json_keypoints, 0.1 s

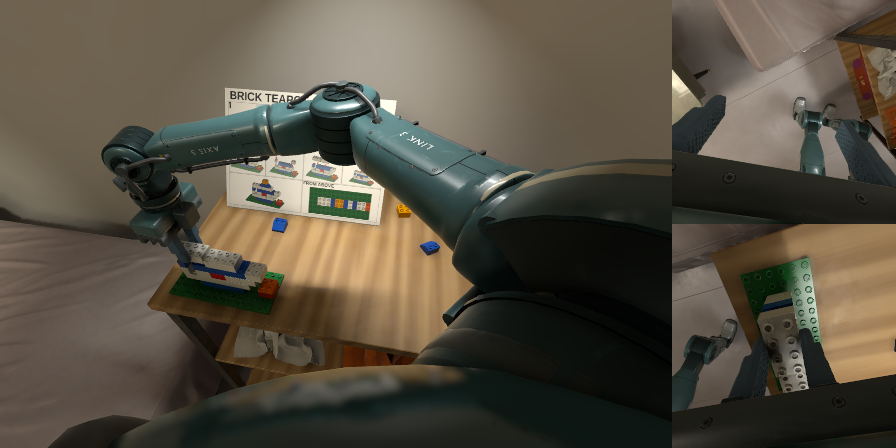R 543 -53 113, -1 0 -100, 63 -78 -1, 31. L 452 363 297, 0 0 -100, 0 -100 0, 110. Base. Head -39 46. Camera 92 -51 547, 54 -44 -72, -63 -78 0
{"right": {"points": [544.0, -53.1, 232.7, 527.0, -33.0, 112.9, 558.7, -72.5, 112.5]}, "left": {"points": [452.2, 362.7, 417.0, 452.2, 297.6, 297.1, 452.1, 427.6, 297.0]}, "base": [0.0, 0.0, 0.000], "head": [-0.680, 0.805]}

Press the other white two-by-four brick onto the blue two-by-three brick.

{"right": {"points": [542.4, -53.3, 227.7, 536.5, -45.0, 107.7, 549.0, -60.6, 107.6]}, "left": {"points": [452.1, 362.7, 417.1, 452.1, 297.7, 297.1, 452.1, 427.7, 297.1]}, "head": [-0.678, 0.805]}
